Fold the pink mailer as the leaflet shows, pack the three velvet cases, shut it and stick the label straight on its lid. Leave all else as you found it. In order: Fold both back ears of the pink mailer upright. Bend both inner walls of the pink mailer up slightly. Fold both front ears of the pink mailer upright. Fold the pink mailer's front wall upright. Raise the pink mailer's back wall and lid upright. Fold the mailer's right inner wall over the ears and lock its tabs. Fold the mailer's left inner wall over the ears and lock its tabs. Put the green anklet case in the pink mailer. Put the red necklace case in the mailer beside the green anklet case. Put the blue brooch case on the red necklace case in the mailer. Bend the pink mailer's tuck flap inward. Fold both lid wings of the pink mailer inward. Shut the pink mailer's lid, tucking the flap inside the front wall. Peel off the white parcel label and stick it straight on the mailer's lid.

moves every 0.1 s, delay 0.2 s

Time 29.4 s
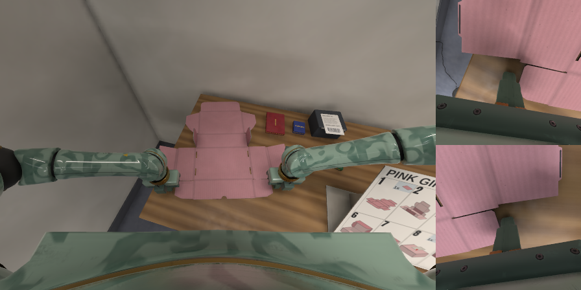C557 R558661302500600500600500499000e613561287 L454662302499600500600501500000e392575285 E500557

R494500500 L509500501
R495500500 L507500500
R497497500e497497504 L503497500
R496493500 L504493500e500495504
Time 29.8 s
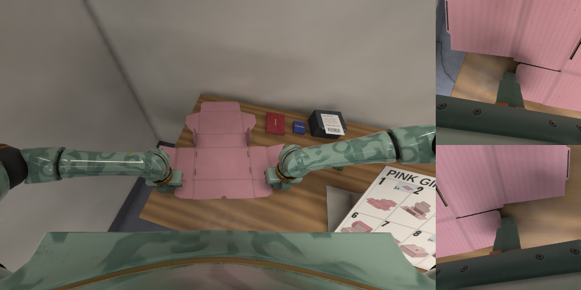C557 R556661302500600500600500499000e611561288 L456662303499600500600501500000e394575286 E500557

R494486499 L505486500
R492480499 L508480499500500499500
R488479499500499499500 L511478499500500501500
R486481499500499497500 L514481499500500502500
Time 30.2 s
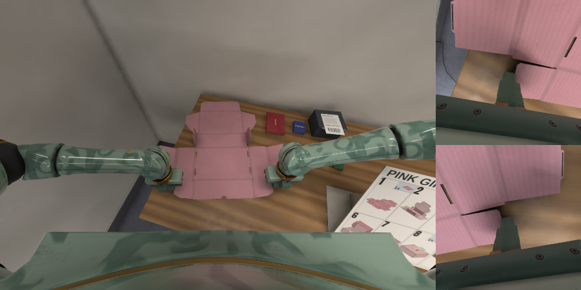C557 R556657302501600500600499499000e611559289 L457658303498600500600502500000e393573287 E500557

R489489500 L511489500500500501500
hold
R496501500
hold
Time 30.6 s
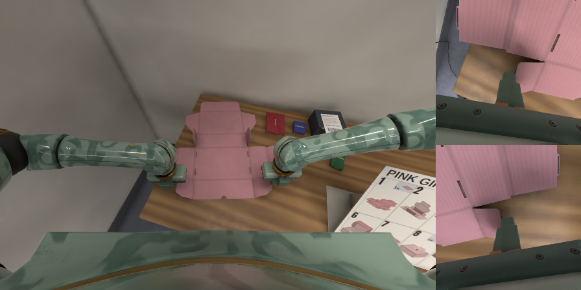C557 R553650303506600500600494500000e609555292 L460651303494600500600506500000e396571292 E500557

R498503500500500503500 L502503500500500497500
R507513500500500509500 L494512500500500491500
R514522500500500516500 L486521500500500484500
R511521500500500515500 L489521500501500485500
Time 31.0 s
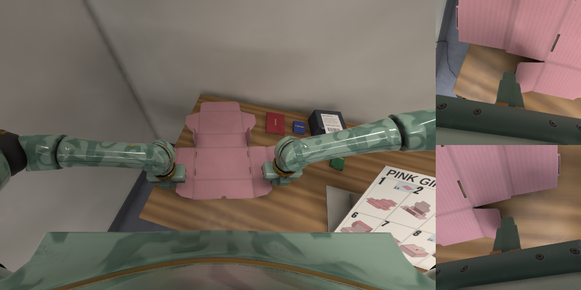C557 R553651303503600500600497500000e609555292 L459652303497600500600503500000e396571291 E500557

R504515500500500511500 L497515500501500489500
R499509500 L501508500501500494500
R496502500500500502500 L504501500
R494494500500500504500 L505494500500500496500
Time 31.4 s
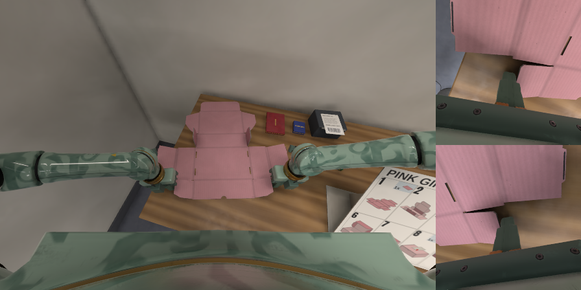C557 R557660302484599500599516500000e618559282 L456660302516599500599484500000e387573281 E500557

R493488499500500508500 L506488500500500492500
R491485499500500509500 L509485500500500491500
R488486499500500509500 L513486500500500491500
R484487499500500507500 L516486500500500493500
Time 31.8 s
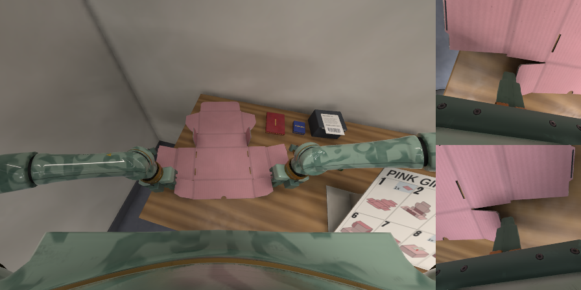C557 R554656303475597500597525500000e619559280 L458657303524597501597476500000e385572279 E500557

R480487499500500505500 L520487500500500495500
R477488499500500503500 L522488500500500497500
R476490499e489499513 L524490500
R474494499 L526494500
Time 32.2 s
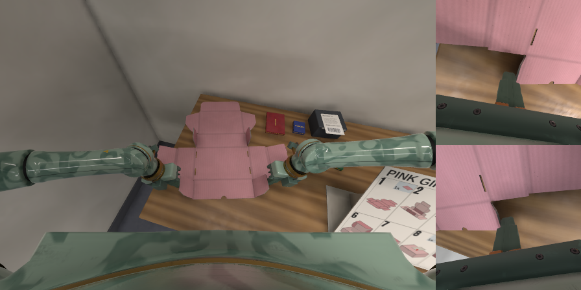C557 R547650302467594500594533500000e621557279 L466651303533594500594467500000e384571279 E500557

R472498500 L527498500
R472504499 L528504500
R473509499500500501500 L527509500500500499500
R477515500500500505500 L524515500500500495500e516513504
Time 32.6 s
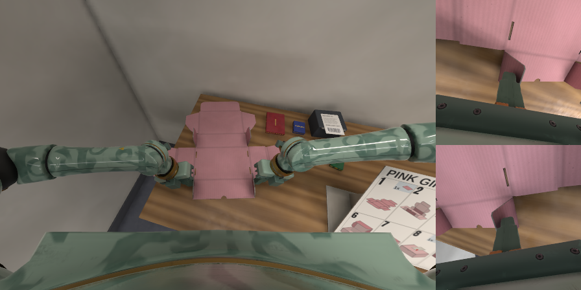C557 R535649302466594500594534500000e615558286 L477649303534594500594466500000e391574285 E500557

R480519499500500509500 L520519500501500491500
R487518499500500507500 L513518500501500493500
R493515499 L507514500
R497511500 L503510500
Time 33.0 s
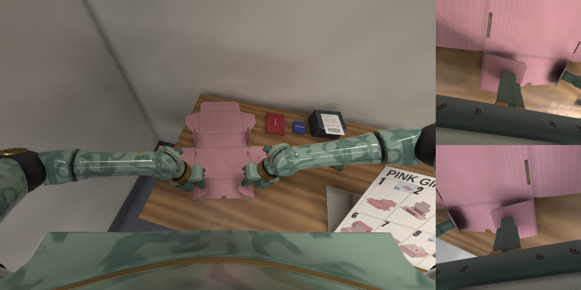C557 R525656302459591500591541500000e608566289 L487657303541591500591459500000e399580287 E500557

R499507500 L501507500
hold
R501503500
R506496502 L498500500
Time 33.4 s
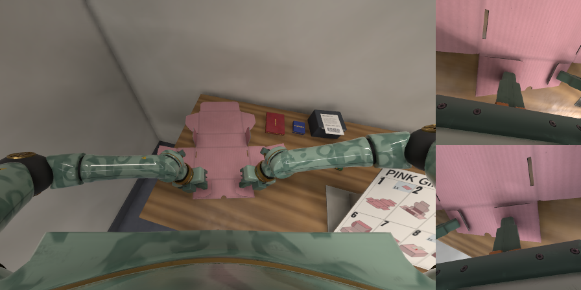C557 R524659303458591500591542500000e606569289 L488660303542591501591458500000e400583286 E500557

R513486505501499500500 L495496500
R519473506504491499500 L491491499
R523466506507483499500 L490487499500501501500
R524463505509476499500e519463496 L489486499502508502500
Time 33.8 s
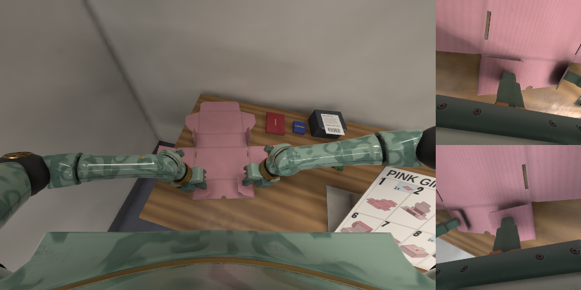C557 R528654304458591500591542503000e609566287 L487658303542591501591458500000e399582285 E500557

R521464506510472498540 L489486499504517504500
R507469514511471498540 L489486499505525506500
R491476522511471498540 L488487499506530507540
R477484528511471498540 L488487500507531507540
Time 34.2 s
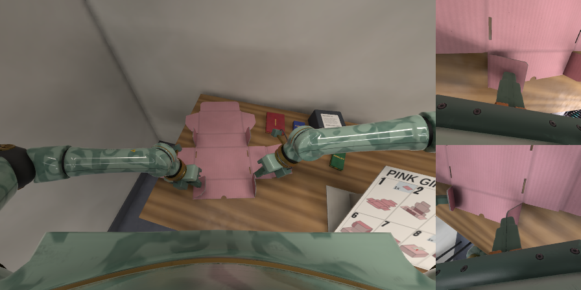C557 R537639307460592499583537541015e617552286 L482652303538592497591462482000e396577287 E500557

R468492529511471498540 L488488500507531508540
R464500526512471498532 L488488499507532508540
R464506522512472499500 L488487499507532508540
R463510519512472499500 L488487499507532508529
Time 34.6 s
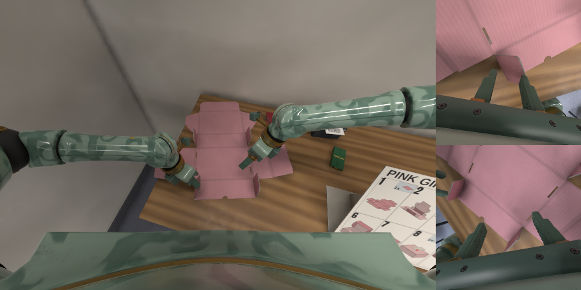C557 R526633319464593497556524579094e607547295 L477646303525596492575476439054e397570292 E500557

R463514517512472499500 L489487499507531508500
R466521514511473499500 L493487498507531508500
R470527511510476499500 L498489498506531508500
R478530506507486499500 L505498497506528507500
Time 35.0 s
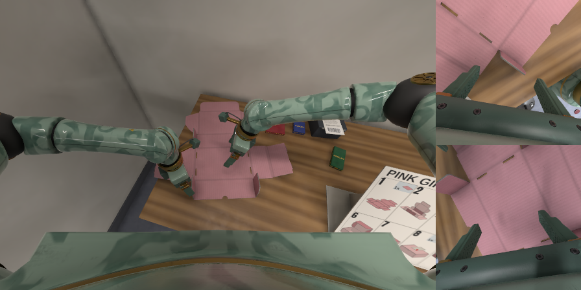C557 R510639328466594498517508598101e591553303 L472641302510599494539491408096e398564296 E500557

R486532502 L509507498505523506500
R491527500e484516498 L508512498503513503500
R494520500 L505512499
R496516500 L503510500500500500500
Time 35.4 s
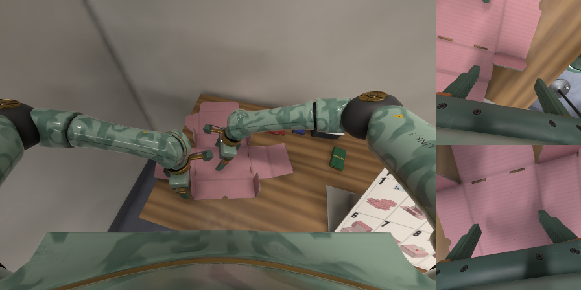C557 R501652330468595499499501600101e577563305 L474641302500600500501500400096e405562301 E500557

R497514499 L502507500
R499512499 L501504499
R500509500
R500504500
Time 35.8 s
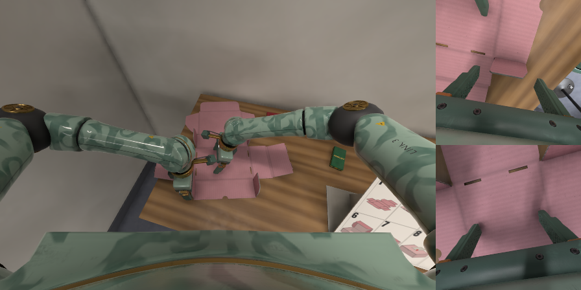C557 R499659330468595499500501600101e573568304 L476645302500600500500500400096e408565301 E500557

hold
hold
hold
hold
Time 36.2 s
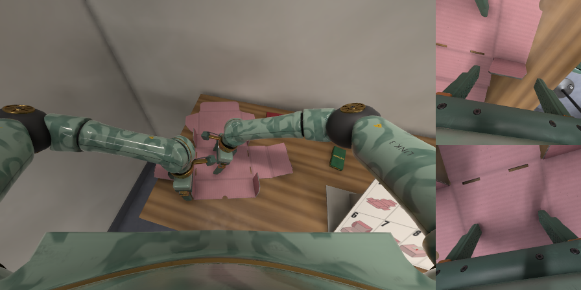C557 R499660330468595500500500600100e572569304 L476645302500600500500500400096e408565301 E500557

L500499501
hold
L500500501
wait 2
R500505500 L502511501500499500500
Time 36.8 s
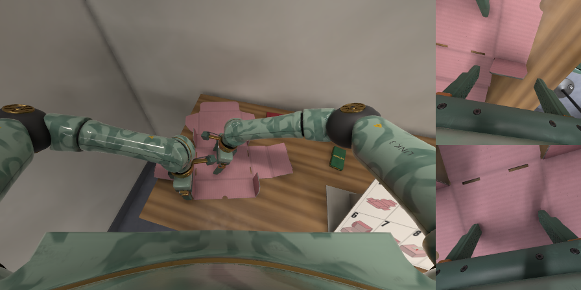C557 R499660330468595500500500600100e572569304 L476645302500600501500501400096e408565302 E500557

R500507500 L504523503
R500509500 L503525503500499500500
R500510500 L501521503
L500512505
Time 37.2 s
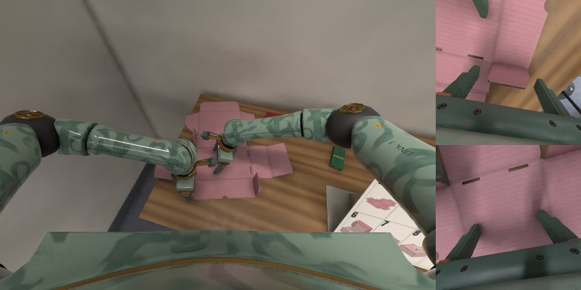C557 R499660331468595500500500600100e572570304 L477652303499600500501500400096e410569301 E500557

L500502506
L500494506
L499490505
L499489505
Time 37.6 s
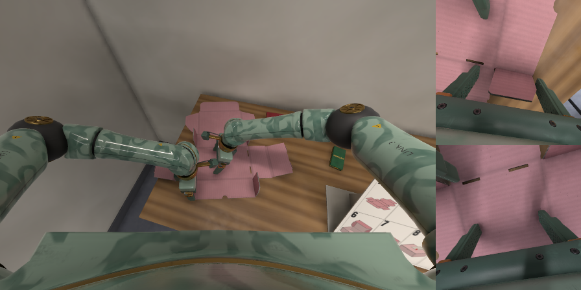C557 R499660331468595500500500600100e572570304 L477655305499600500502500400096e411572301 E500557

L500489506
L500489508
L499489510
L499490512
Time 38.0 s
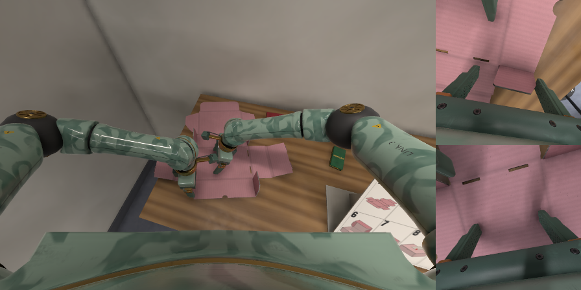C557 R499660331468595500500500600100e572570304 L477650307500600500502500400097e410568302 E500557

L499490513
L499491515
L499492517
L499494519
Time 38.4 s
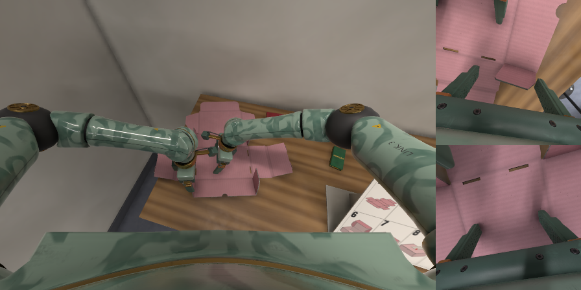C557 R499660331468595500500500600100e572570304 L477646310500600499502499400098e410565303 E500557

L499496520
L499498522
L498500523
L498502525
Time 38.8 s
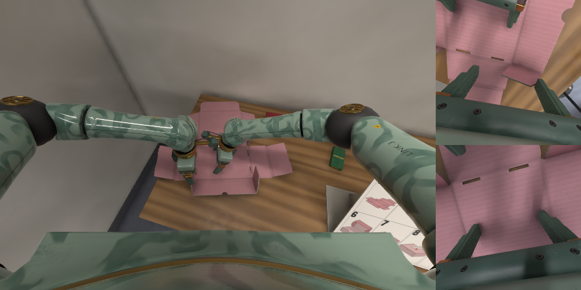C557 R499660331468595500500500600100e572570304 L477642316500600498502498400098e410562305 E500557

L498505527504500501490
L498509525
L498513522503500500491
L498516519503500500500
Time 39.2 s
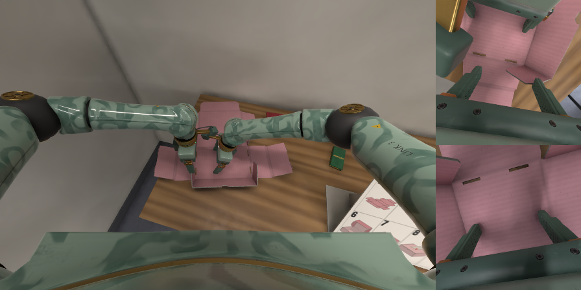C557 R499660331467595500500500600100e572570304 L477640325500600498501498400089e412561306 E500557

R500509499 L498517516
R501501499500499500500 L498515509
R502490499 L499513502
R505472499501499500500
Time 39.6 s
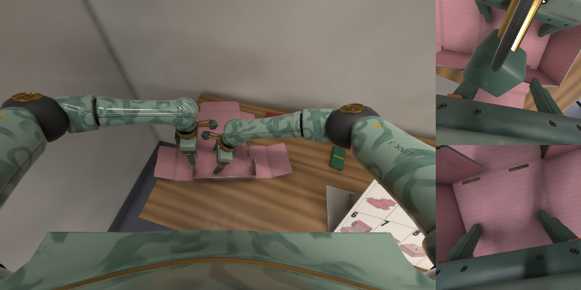C557 R499660331468595500500500600100e572570304 L477642332500600498501498400078e415562306 E500557

R509458499501499500510
R511455499e520467506
R510458495e519467504
R508470482
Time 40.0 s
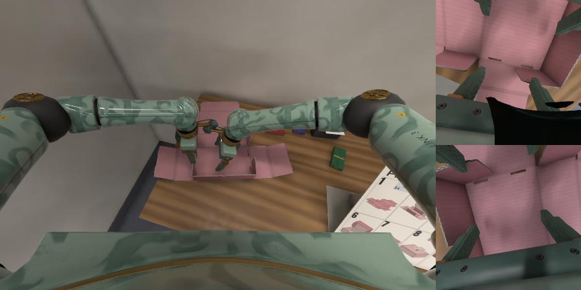C557 R502647330467595500499499600110e578563305 L477642333500600499501499400078e416562306 E500557

R505484471
R499505478
R495522492
R492532499
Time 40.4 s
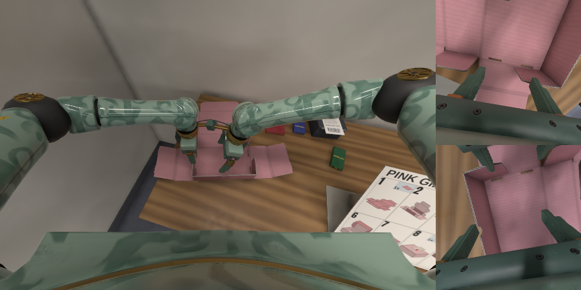C557 R504637322468595500499499600110e585552306 L477643333500600499501499400078e415562306 E500557

R491535501500500500490
R499501500 L500500500500500500500
R499500500501500500506
hold
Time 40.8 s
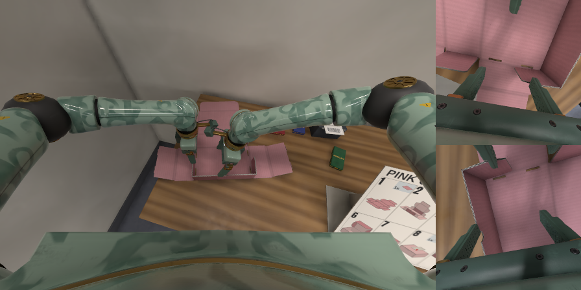C557 R503642321468595499498501600100e583556305 L477643332500600498501498400079e415562306 E500557

R500500500
hold
R500499500500500500490
R500496500
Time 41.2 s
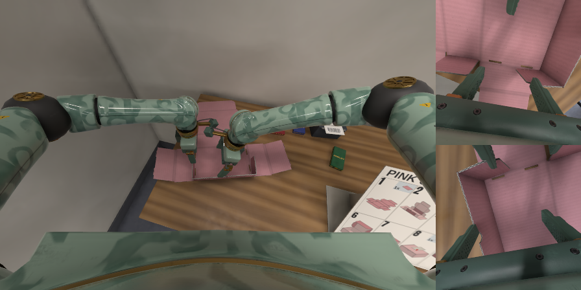C557 R503642321468595500498500600110e583556305 L478642333500600498501498400080e416562306 E500557

R500494500500500500510 L499503500
R500494500499498500500 L499505503
R499496500499496501500 L499507505
L499508506
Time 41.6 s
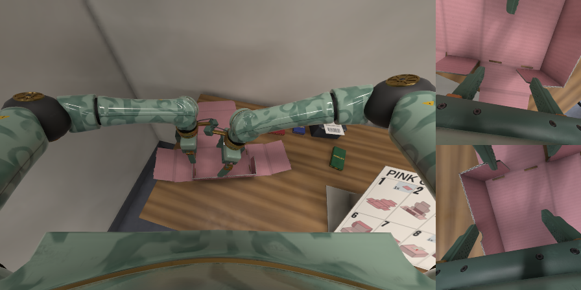C557 R503640321468595499498500600110e583555306 L477642333500600498501498400080e416562306 E500557

R500500500500499500500 L499508506
L499508506
L499508505
hold
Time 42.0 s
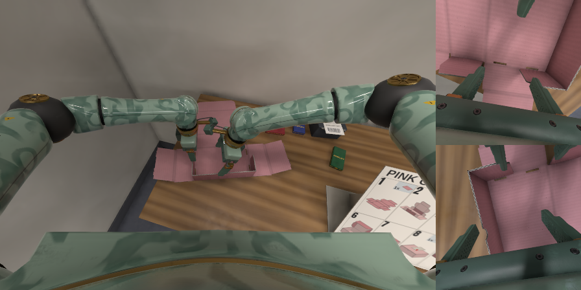C557 R503639321467594498494501600110e584555306 L477644336500600498501498400079e417563306 E500557

hold
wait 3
R500501499
hold
hold
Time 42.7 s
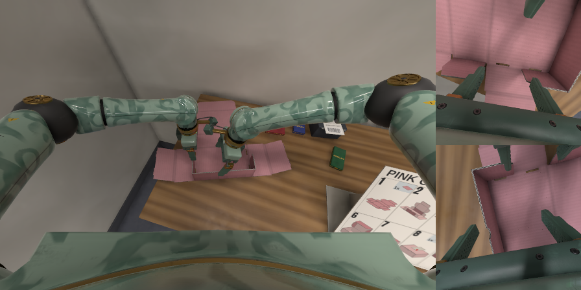C557 R503639321467594498494501600110e583555306 L477645337500600498501498400079e418564306 E500557

R499507500
R498516501
R496524502
R493528502501500500490
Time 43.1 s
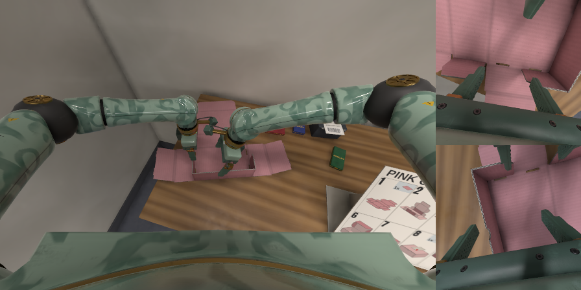C557 R502641321467594498494501600110e583556305 L477645337500600498501498400079e418564306 E500557

R492529502
R493527502
R494521501500500500500
R496515500
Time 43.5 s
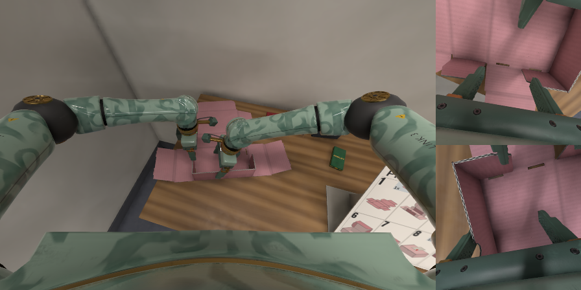C557 R500653322467594498494500600100e578564304 L477645337500600498501498400079e418564306 E500557

R498511499
R499509500
R500508500
R500510500 L499502499
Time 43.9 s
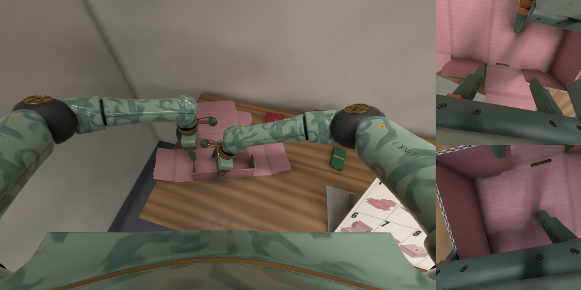C557 R498660322467594498494500600099e574570303 L477645337500600498501498400079e418564306 E500557

L497493499
L494483501501499500517
L493480516501498500500
L494484531500498500500
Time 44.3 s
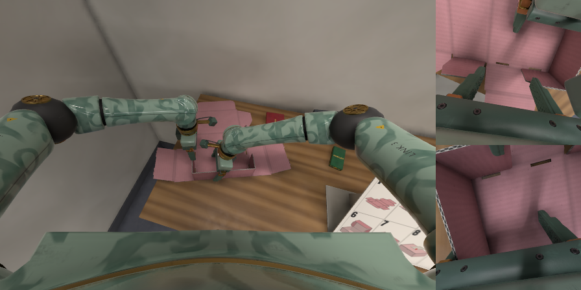C557 R498660323467594499494499600099e574570303 L476644337500600499501499400080e417563306 E500557

L495493541501498500500
L496503542501498500500
L498510531
L499512518501499500500
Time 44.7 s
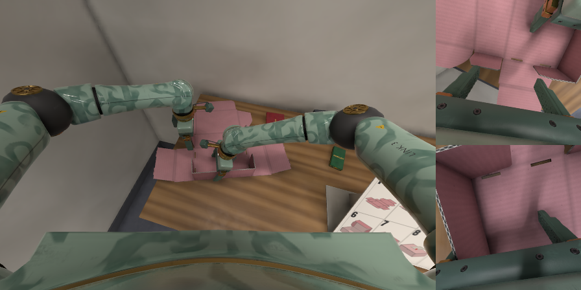C557 R498660323468595499494499600099e574570304 L474637349500600500504500400096e418560308 E500557

L499508509
hold
hold
hold
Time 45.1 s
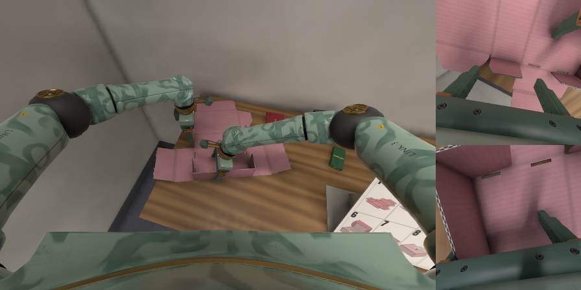C557 R498660323468595499494499600099e574570304 L473641357500600501506501400096e425563309 E500557

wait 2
L500501502
L500502502
hold
L500501502
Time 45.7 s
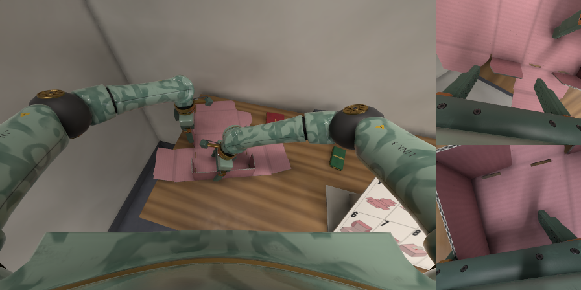C557 R498660323468595499494499600099e574570304 L473641358500600501506501400096e425563309 E500557

hold
hold
L500521500
L500539499
